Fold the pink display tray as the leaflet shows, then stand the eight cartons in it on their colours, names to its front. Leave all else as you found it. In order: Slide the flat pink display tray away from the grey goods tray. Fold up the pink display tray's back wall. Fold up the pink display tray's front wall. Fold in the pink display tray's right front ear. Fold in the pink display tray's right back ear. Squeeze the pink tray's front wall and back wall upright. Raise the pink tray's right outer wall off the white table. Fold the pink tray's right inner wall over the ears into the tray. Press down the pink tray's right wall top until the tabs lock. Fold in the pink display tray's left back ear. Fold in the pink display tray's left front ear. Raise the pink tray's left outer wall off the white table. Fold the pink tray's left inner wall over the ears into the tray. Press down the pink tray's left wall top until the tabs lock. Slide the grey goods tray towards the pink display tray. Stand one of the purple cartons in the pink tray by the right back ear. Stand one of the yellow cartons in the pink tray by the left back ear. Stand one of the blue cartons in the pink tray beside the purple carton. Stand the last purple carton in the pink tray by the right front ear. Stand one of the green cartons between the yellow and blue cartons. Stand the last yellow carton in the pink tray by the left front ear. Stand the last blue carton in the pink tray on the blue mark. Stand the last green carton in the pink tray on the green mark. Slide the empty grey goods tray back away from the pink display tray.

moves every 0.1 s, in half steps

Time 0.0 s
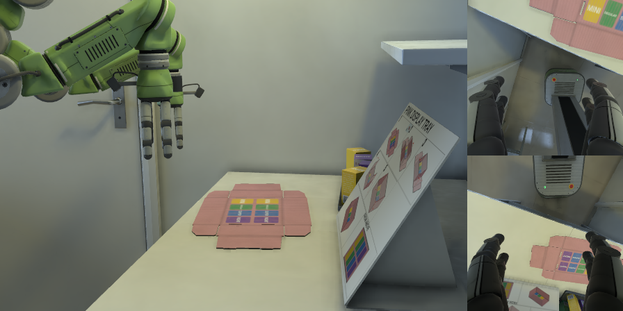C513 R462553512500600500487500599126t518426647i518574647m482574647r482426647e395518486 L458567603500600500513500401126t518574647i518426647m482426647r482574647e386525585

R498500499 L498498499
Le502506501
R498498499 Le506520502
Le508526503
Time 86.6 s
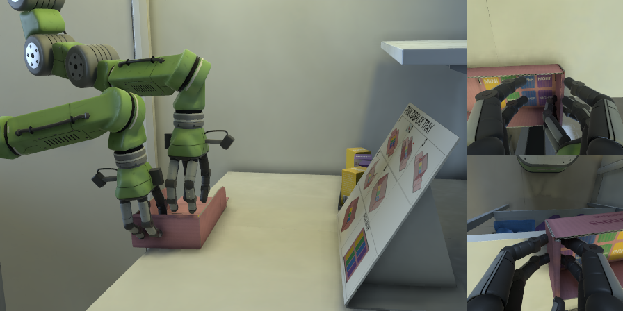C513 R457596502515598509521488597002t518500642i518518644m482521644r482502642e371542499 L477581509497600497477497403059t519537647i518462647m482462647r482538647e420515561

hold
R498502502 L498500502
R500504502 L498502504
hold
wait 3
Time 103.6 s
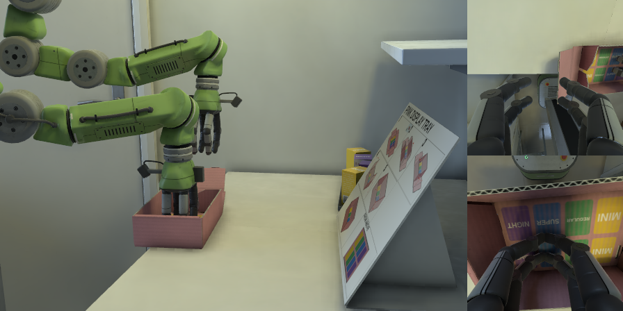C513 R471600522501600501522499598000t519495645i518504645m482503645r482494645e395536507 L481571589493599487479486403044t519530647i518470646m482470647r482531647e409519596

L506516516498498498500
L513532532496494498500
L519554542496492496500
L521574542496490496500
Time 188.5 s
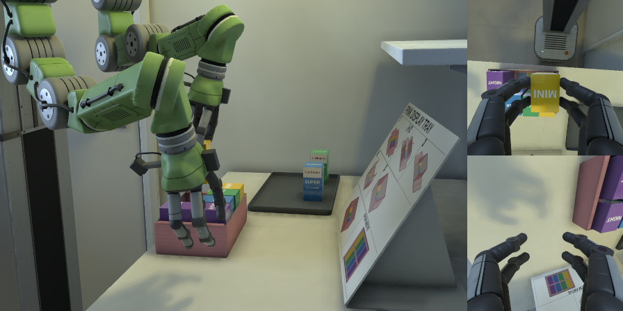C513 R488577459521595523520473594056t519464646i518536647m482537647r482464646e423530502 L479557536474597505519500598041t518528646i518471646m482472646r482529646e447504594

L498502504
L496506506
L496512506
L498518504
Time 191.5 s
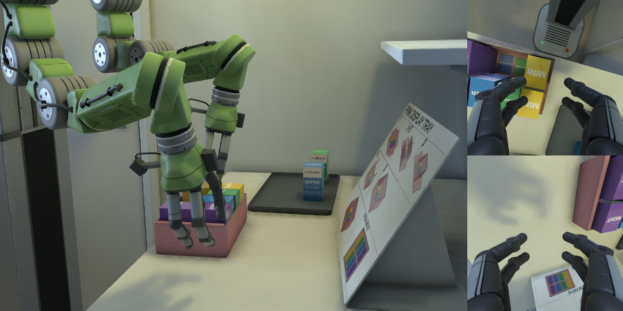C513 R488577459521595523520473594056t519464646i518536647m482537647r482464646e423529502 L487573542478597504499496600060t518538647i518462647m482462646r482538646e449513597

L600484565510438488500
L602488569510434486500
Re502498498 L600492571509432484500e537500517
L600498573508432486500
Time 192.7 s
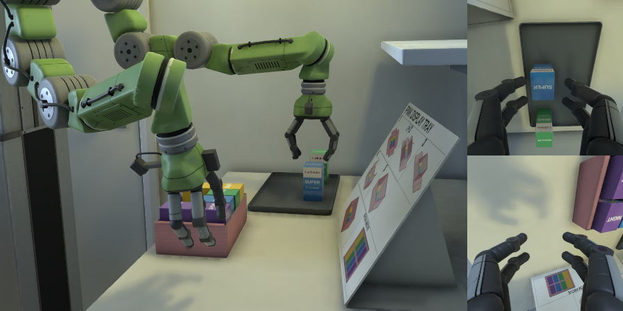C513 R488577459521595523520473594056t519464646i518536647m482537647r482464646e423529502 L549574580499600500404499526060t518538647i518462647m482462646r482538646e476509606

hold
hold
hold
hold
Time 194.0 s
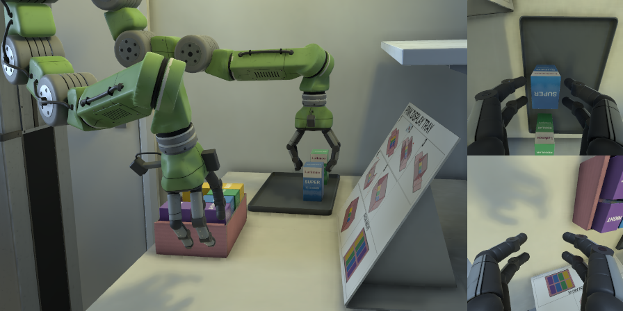C513 R488577459521595523520473594056t519464646i518536647m482537647r482464646e423528502 L549581580501600500403501525060t518538647i518462647m482462646r482538646e476511606

Lt500497500i500503500m500503500r500497500
Lt500492500i500508500m500508500r500492500
Lt500488500i500512500m500512500r500488500
Lt500498500i500503500m500503500r500497500
Lt500494499i500509499m500508499r500492499
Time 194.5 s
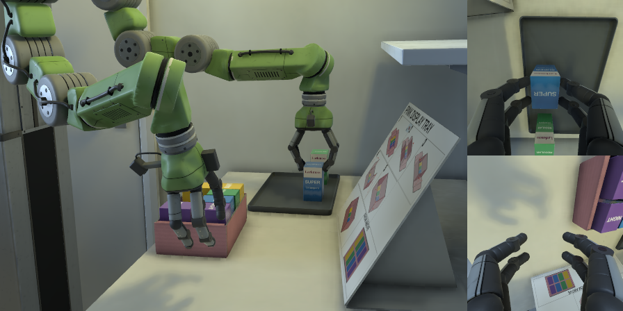C513 R488577459521595523520473594056t519464646i518536647m482537647r482464646e423528502 L549581580501600500403501525044t518529647i518470647m482470647r482530647e476511606

Lt500493498i500511498m500510498r500490498
L498496502
L496482500m500510498r500489498
L492468498500504500500
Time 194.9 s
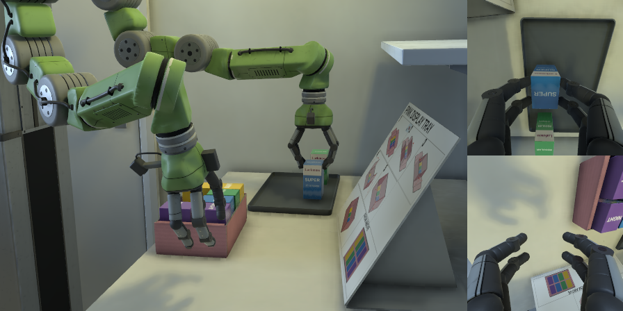C513 R488577459521595523520473594056t519464646i518536647m482537647r482464646e423528502 L549578580501600500403501526041t518529646i518471647m482472646r482529646e476510606

L480466487500512500500
L463468471500518500500t500493499r500490498
L438466452500524500500
L422460436502530500500
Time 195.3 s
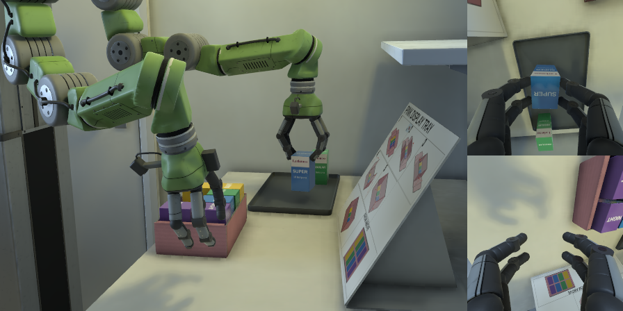C513 R488577459521595523520473594056t519464646i518536647m482537647r482464646e423528502 L540571572501600500408501540041t518528647i518471647m482472646r482529647e470510604

L410456427502534502500
L407454423500536502500
L407454421500538502500
L409454421500542502500
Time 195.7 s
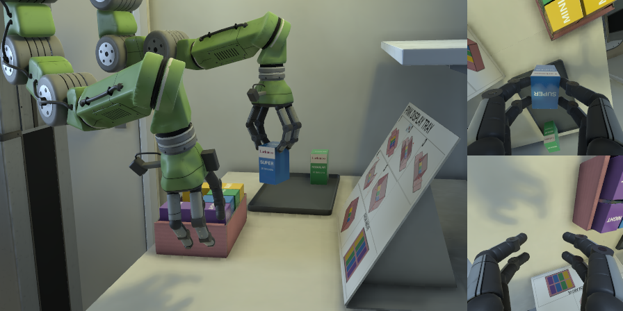C513 R488577459521595523520473594056t519464646i518536647m482537647r482464646e423528502 L520561555502600500423501563041t518528647i518471647m482472646r482529647e458508600

L411456419500552502500
L411458417500564502500
L405470417500568502500
L401484419500566502500
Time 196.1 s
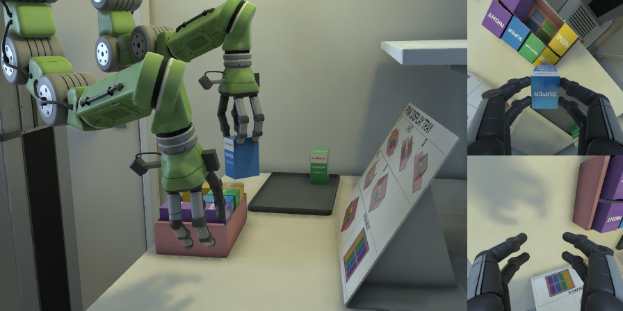C513 R488577459521595523520473594056t519464646i518536647m482537647r482464646e423528502 L501554537502600500459500591041t518528647i518471647m482472646r482529647e450505595

L397496421500564502500
L399500423500560502500
L406504431500554502500
L418508441500548502500
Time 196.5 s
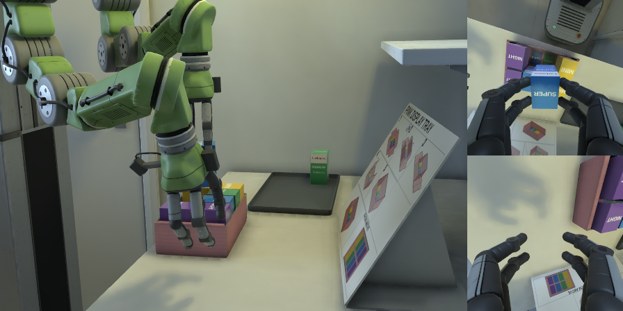C513 R488577459521595523520473594056t519464646i518536647m482537647r482464646e423528502 L480555520501600501501499600041t518528647i518471647m482472646r482529647e443505588

L441510458498540502500
L463508475498530502500
L482504491
L494500498498504500500
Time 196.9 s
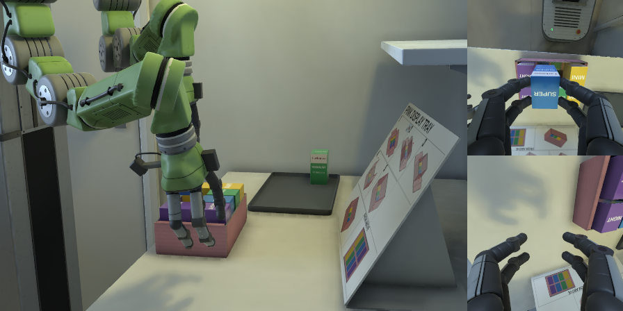C513 R488577459521595523520473594056t519464646i518536647m482537647r482464646e423528502 L473556515500600500519500598041t518528647i518471647m482472646r482529647e441506584

L498500502
hold
Le504510494
hold
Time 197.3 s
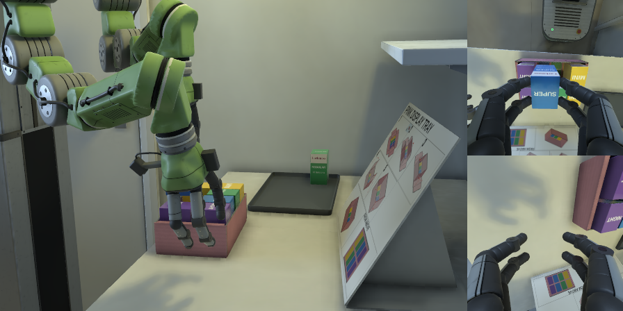C513 R488577459521595523520473594056t519464646i518536647m482537647r482464646e423528502 L473557515501600500519500598041t518528647i518471647m482472646r482529647e441507584

L500506504500500500500
L500518504
L504526502
L510524498
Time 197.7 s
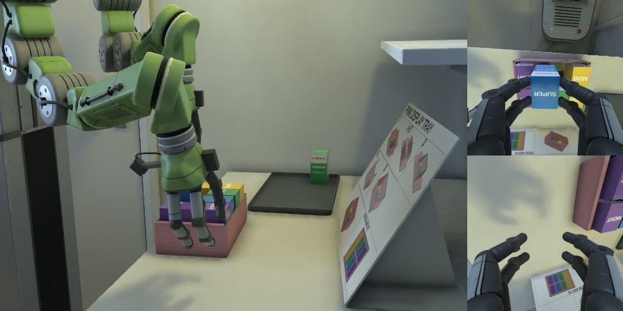C513 R488577459521595523520473594056t519464646i518536647m482537647r482464646e423528502 L474561515500600500519500598041t518528647i518471647m482472646r482529647e441509584

L510526498
L504538500
L498548500
L494550500
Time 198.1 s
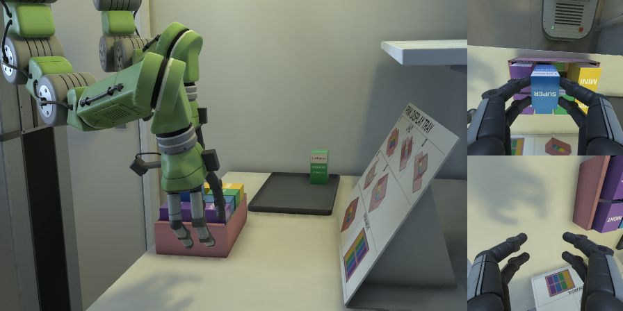C513 R488577459521595523520473594056t519464646i518536647m482537647r482464646e423528502 L475570514500600500519500598041t518528647i518471647m482472646r482529647e442512584

L494544498
L494536498
L494522498
hold
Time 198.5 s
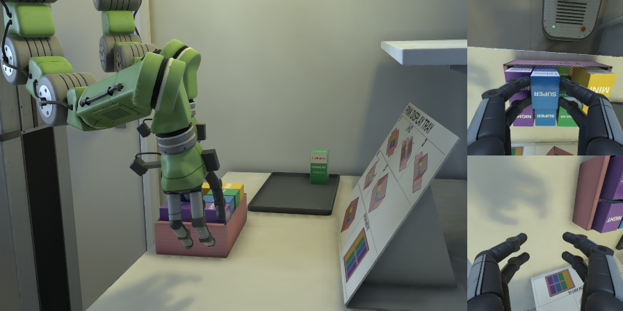C513 R488577459521595523520473594056t519464646i518536647m482537647r482464646e423528502 L474577513500600500519500598041t518528647i518471647m482472646r482529647e441516583

hold
hold
L498500504t500497499i500505499m500505499r500495499
Lt500499500i500501500m500501500r500499500
L498500502t500501500i500499500m500499500r500501500
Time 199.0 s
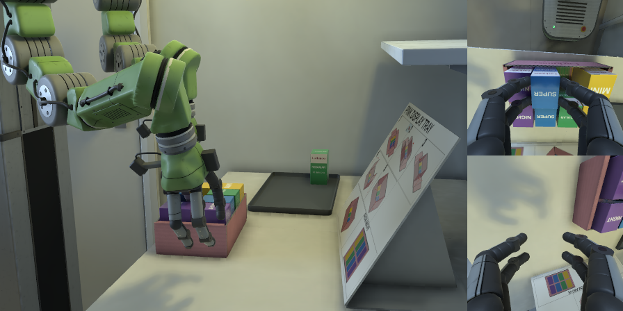C513 R488577459521595523520473594056t519464646i518536647m482537647r482464646e423528502 L474577513500600500519500598042t518529647i518471647m482471647r482529647e441516584

L500500502t500502500i500498500m500498500r500502500
L498502502t500502500i500498500m500498500r500502500
Lt500503500i500497500m500497500r500503500
L498500502t500507500i500492500m500493500r500507500
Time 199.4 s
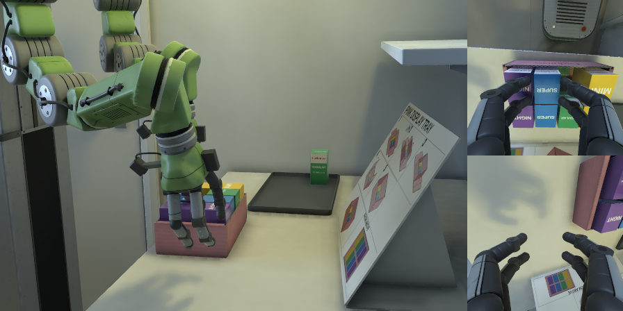C513 R488577459521595523520473594056t519464646i518536647m482537647r482464646e423528502 L474577513500600500519500598047t518531647i518469647m482469647r482532647e441516584

Lt500507500i500491500
Re502498498 L500484504i500491500e502502498
L502470508500498500500
L513472520500492500500i500499500
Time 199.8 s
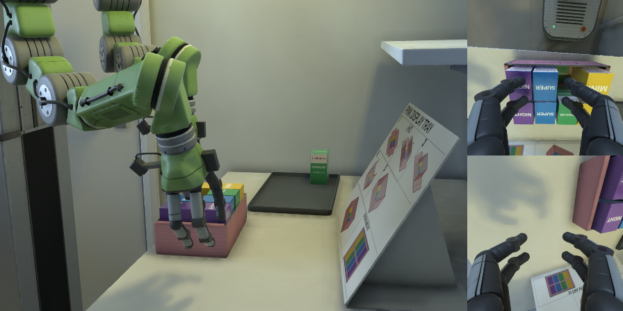C513 R488577459521595523520473594056t519464646i518536647m482537647r482464646e423528502 L474574514501600500519500598062t518538647i518460647m482463647r482537647e441516584

L525486537500486500500i500502500m500499500
L542492561500478500500
L555494580500470500500
L565494592500464500500
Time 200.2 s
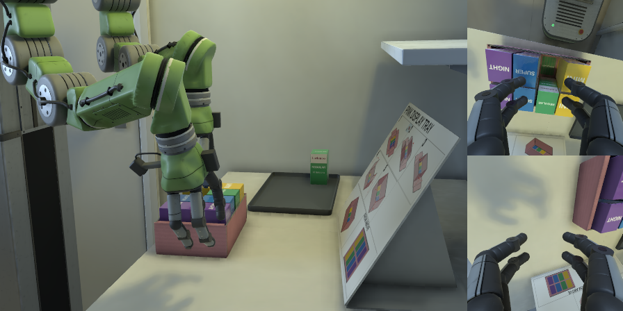C513 R488577459521595523520473594056t519464646i518536647m482537647r482464646e423528502 L483572525500600500503500600061t518538647i518461647m482462647r482538647e442516592

L569496598500462500500
L571498598502462500500
L571498600502460500500
L571498600502460498500
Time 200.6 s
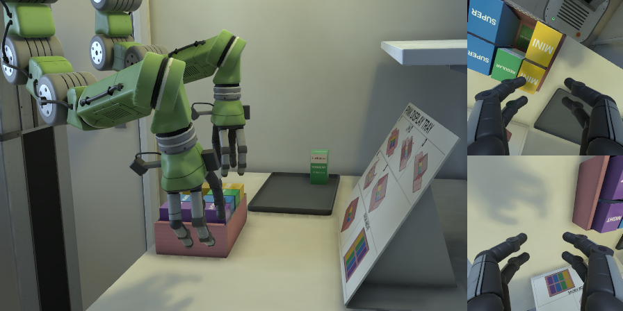C513 R488577459521595523520473594056t519464646i518536647m482537647r482464646e423528502 L499572546500600500474500597061t518538647i518461647m482462647r482538647e445517602

L569498600502460498500
L571498600502460500500
L571500600500458500500
L573500600500454498500
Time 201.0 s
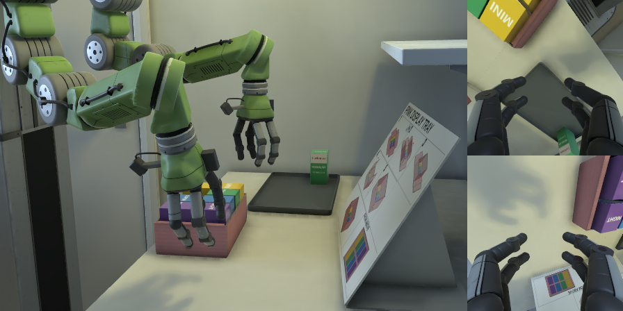C513 R488577459521595523520473594056t519464646i518536647m482537647r482464646e423528502 L514572567500600500446500584061t518538647i518461647m482462647r482538647e449516608

L575500598502452498500
L577500594502456500500
L579500592502464500500
L579498592502468498500
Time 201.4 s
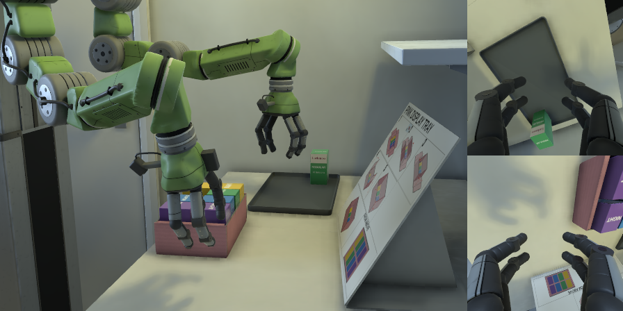C513 R488577459521595523520473594056t519464646i518536647m482537647r482464646e423528502 L531572588499600500422499563061t518538647i518461647m482462647r482538647e459514613

L579498594500468498500
L579500594500468498500
L577500592502468498500
L569500582502470498500
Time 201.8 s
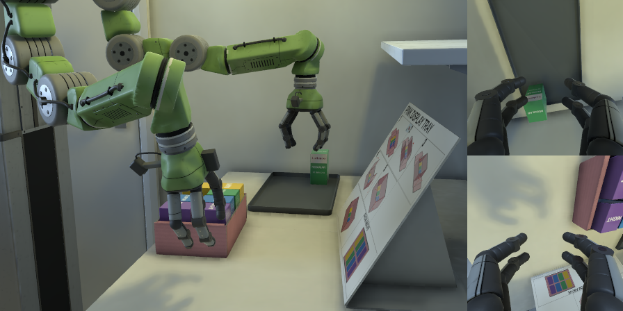C513 R488577459521595523520473594056t519464646i518536647m482537647r482464646e423528502 L548572608499600500409499542061t518538647i518461647m482462647r482538647e472510618

L558502568500472498500
L542504549500478496500
L525506529502484496500
L510504514502490498500
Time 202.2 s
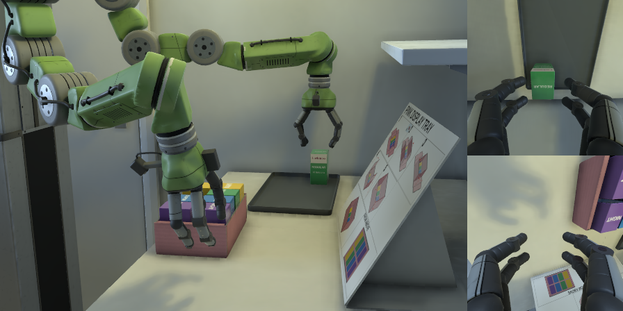C513 R488577460521595523520473594056t519464646i518536647m482537647r482464646e423528502 L558574619500600500403500526061t518538647i518461647m482462647r482538647e481507623

hold
hold
L498498498
hold
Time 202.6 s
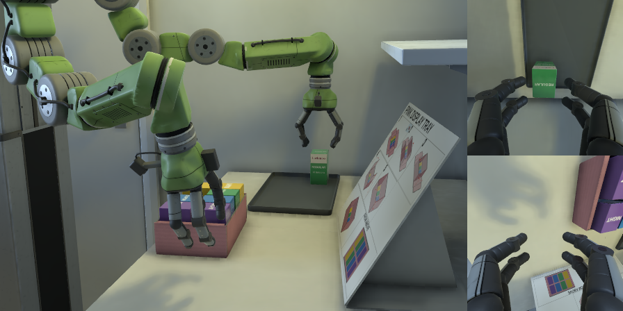C513 R488577459521595523520473594056t519464646i518536647m482537647r482464646e423528502 L559574620500600500403500524061t518538647i518461647m482462647r482538647e481507623

hold
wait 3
L498498498
hold
L498500500
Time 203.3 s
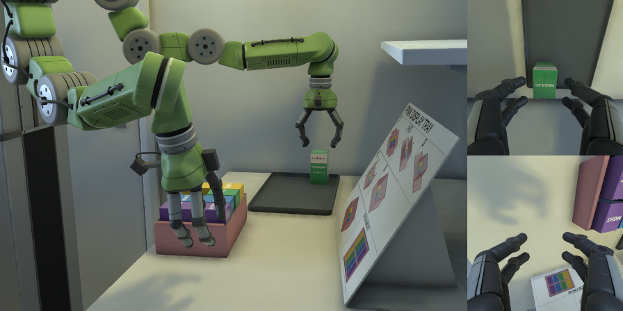C513 R488577460521595523520473594056t519464646i518536647m482537647r482464646e423528502 L559574619500600501403500524061t518538647i518461647m482462647r482538647e482507622

hold
hold
L498512500
L498526498498502500500
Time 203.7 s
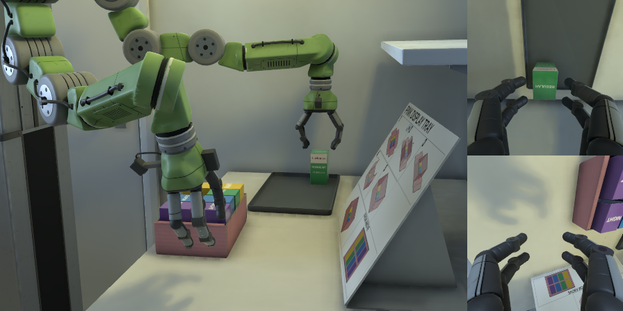C513 R488577460521595523520473594056t519464646i518536647m482537647r482464646e423528502 L559575619500600500403500524061t518538647i518461647m482462647r482538647e482507622

L498530498
L498526500
L498516500
hold
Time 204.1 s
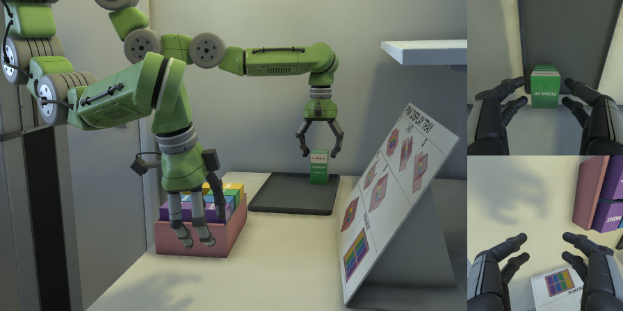C513 R488577460521595523520473594056t519464646i518536647m482537647r482464646e423528502 L559581619500600500403500525061t518538647i518461647m482462647r482538647e482509622

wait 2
Lt500494500i500506500m500506500r500494500
Lt500489500i500511500m500511500r500489500
Lt500488500i500512500m500512500r500488500
Lt500497499i500504499m500504499r500496499
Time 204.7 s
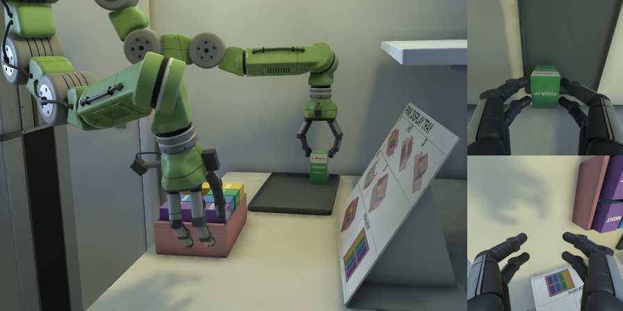C513 R488577460521595523520473594056t519464646i518536647m482537647r482464646e423528502 L559581619500600500403500525044t518529647i518469647m482470647r482530647e482509622

Lt500494498i500509498m500509498r500491498
Lt500493498i500511497m500511497r500489497
L498488500500502500500i500510498m500510498
L496472500500504500500
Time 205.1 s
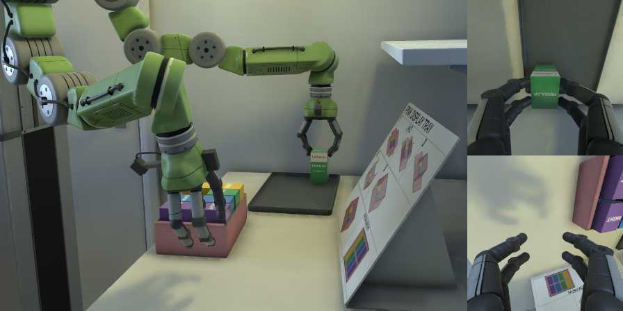C513 R488577460521595523520473594056t519464646i518536647m482537647r482464646e423528502 L559579619500600500403500526041t518528646i518471646m482471646r482528646e482509622

L486464490500512500500
L471466475500524500500
L450470454500532500500
L432468436500534500500
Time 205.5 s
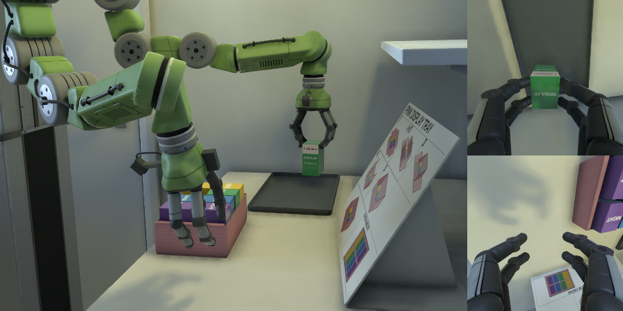C513 R488577460521595523520473594056t519464646i518536647m482537647r482464646e423528502 L552572611500600500410500543041t518528646i518471646m482471646r482528646e476509620

L419468423500534500500
L417466417500536500500
L419466413500540502500
L423462408500546502500
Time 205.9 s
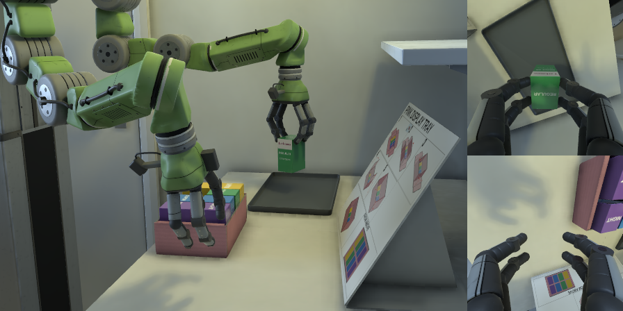C513 R488577459521595523520473594056t519464646i518536647m482537647r482464646e423528502 L534565593501600500426501567041t518528646i518471646m482471646r482528646e461510615

L427462406500552502500
L427466404498558504500
L425472404498556504500
L421478406500548502500
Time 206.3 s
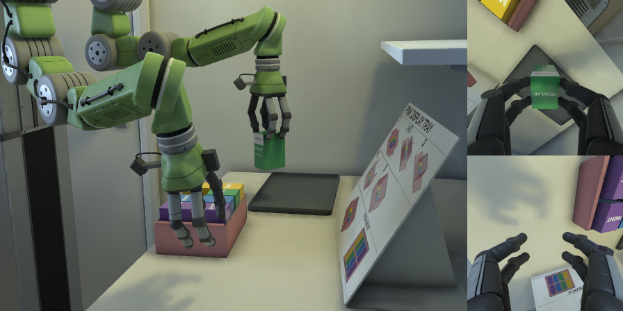C513 R488577459521595523520473594056t519464646i518536647m482537647r482464646e423528502 L519558572501600500458500591041t518528646i518471646m482471646r482528646e452508610

L417484409500542502500
L415488409498538502500
L415490409498536502500
L413492411498534502500
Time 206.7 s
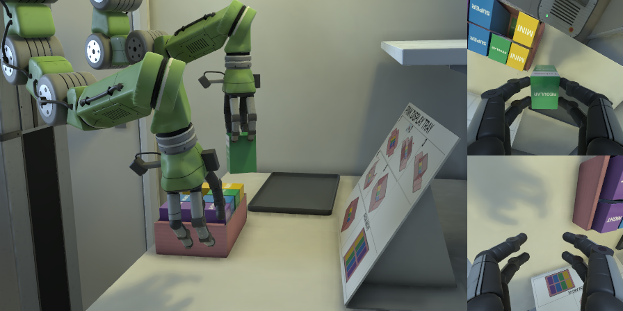C513 R488577459521595523520473594056t519464646i518536647m482537647r482464646e423528502 L501556553500600500485500599041t518528646i518471646m482471646r482528646e445507605

L413494411498534500500
L413494413500534500500
L417496419500530502500
L426498428498526502500
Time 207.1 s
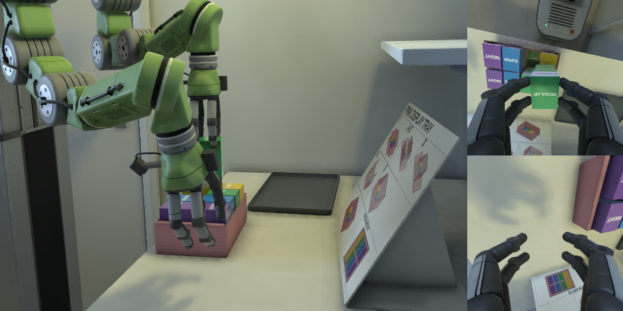C513 R488577459521595523520473594056t519464646i518536647m482537647r482464646e423528502 L485555536501600501506499600041t518528646i518471646m482471646r482528646e441506598

L440502444498522502500
L459504461498518500500
L477504479498510500500
L490502494
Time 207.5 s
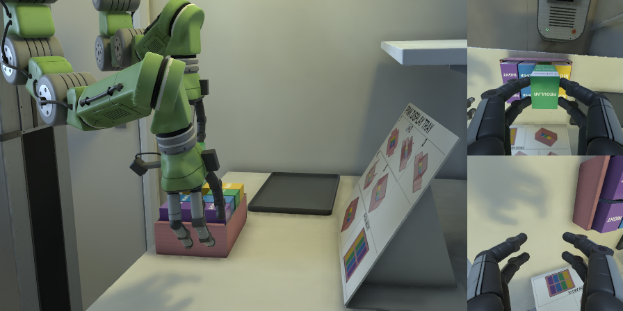C513 R488577459521595523520473594056t519464646i518536647m482537647r482464646e423528502 L476556526501600500519500598041t518528646i518471646m482471646r482528646e439506593

hold
hold
hold
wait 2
L500498504500502500500
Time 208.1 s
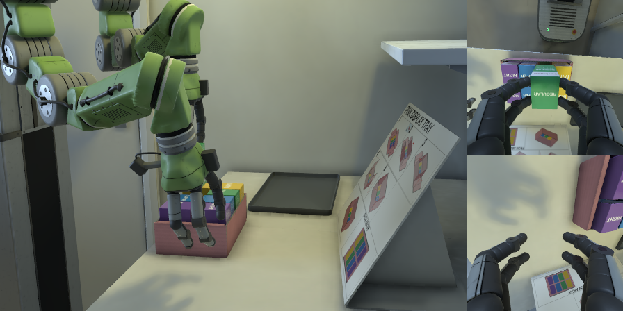C513 R488577459521595523520473594056t519464646i518536647m482537647r482464646e423528502 L475556526500600500519500598041t518528646i518471646m482471646r482528646e439507594

hold
L498498504500500500500
hold
hold
L500514502
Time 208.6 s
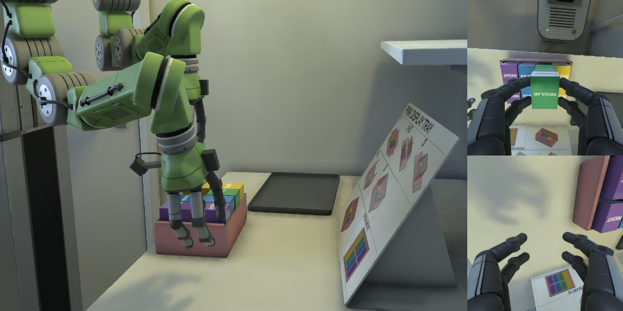C513 R488577459521595523520473594056t519464646i518536647m482537647r482464646e423528502 L475556526500600500519500598041t518528646i518471646m482471646r482528646e439506594

Re502498498 L500530502500502500500e502530498
L506532502
L510526502
L508532502
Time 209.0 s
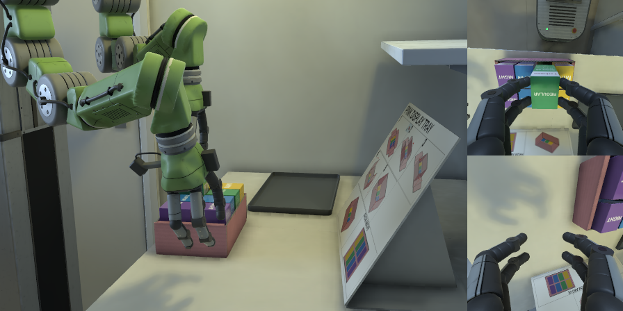C513 R488577459521595523520473594056t519464646i518536647m482537647r482464646e423528502 L476561526500600500520500598041t518528646i518471646m482471646r482528646e440511593

L502544502
L498550502
L494548502
L494540504
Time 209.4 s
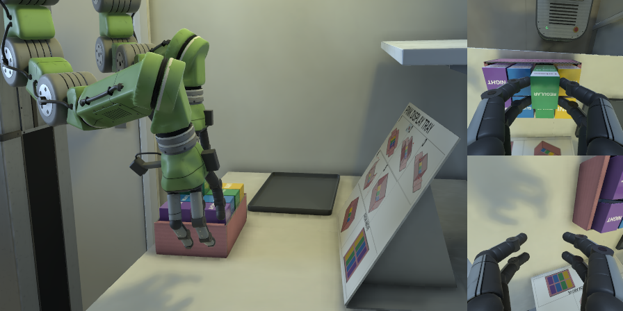C513 R488577459521595523520473594056t519464646i518536647m482537647r482464646e423528502 L477573526500600500520500598041t518528646i518471646m482471646r482528646e439516593

L496528502
L498516502
hold
hold
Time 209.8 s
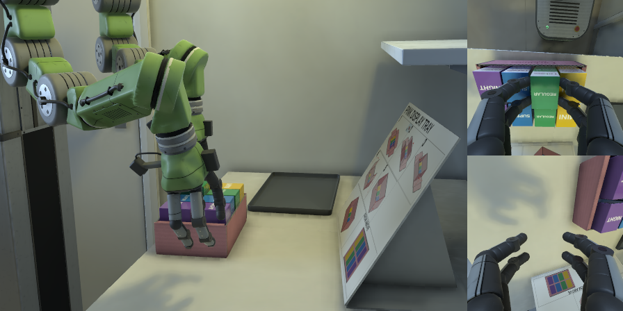C513 R488577459521595523520473594056t519464646i518536647m482537647r482464646e423528502 L477577526500600500520500598041t518528646i518471646m482471646r482528646e439518594

hold
Lt500497499i500505499m500505499r500495499
L498500502t500499500i500501500m500501500r500499500
L498502502t500501500i500499500m500499500r500501500
Lt500502500i500498500m500498500r500502500
L498500502t500502500i500498500m500498500r500502500
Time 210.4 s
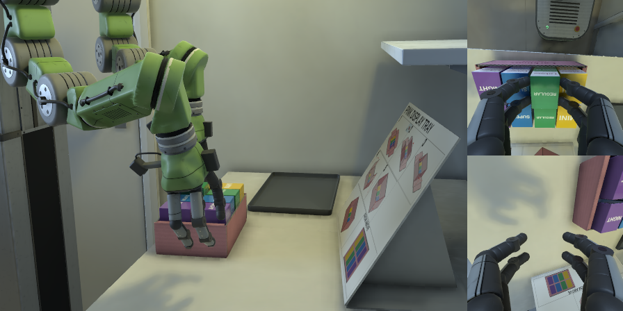C513 R488577459521595523520473594056t519464646i518536647m482537647r482464646e423528502 L477577526500600500520500598045t518530647i518469647m482469647r482530647e439518594

Lt500503500i500497500m500497500r500503500
L498502504t500506500i500495500m500494500r500506500
L498498504t500506500i500495500
L498484504
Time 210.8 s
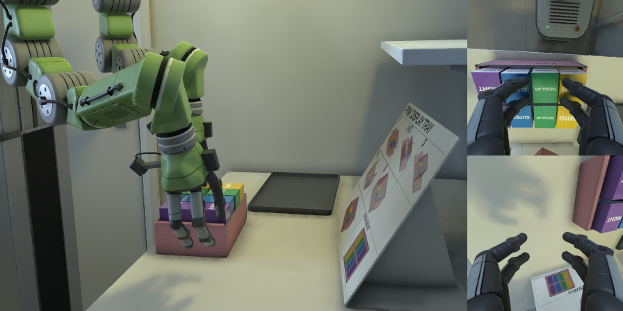C513 R488577459521595523520473594056t519464646i518536647m482537647r482464646e423528502 L477577526500600500520500598052t518534647i518466647m482466646r482534647e439519594

L500472504500500498500
L507476516498500496500
L515486532498500494500r500501500
L528496557498502494500
